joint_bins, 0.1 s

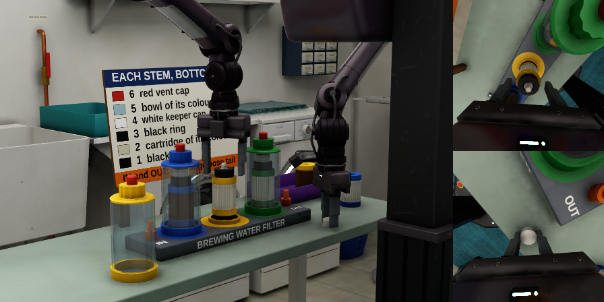R joints 63 48 -125 102 -37 -27 73, 289 -233 795, 0 0 -100, 89 -46 0, 33. L joints 82 7 -115 87 -64 -6 107, 412 -9 929, 0 0 -100, -89 -46 0, 70. Torso joints 891. Base. Camera -693 1011 1218, 72 -67 -16, -68 -73 0

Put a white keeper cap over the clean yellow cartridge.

130 130 129 131 126 127 129 1 130 129 130 130 125 129 131 162 128 128 128 128
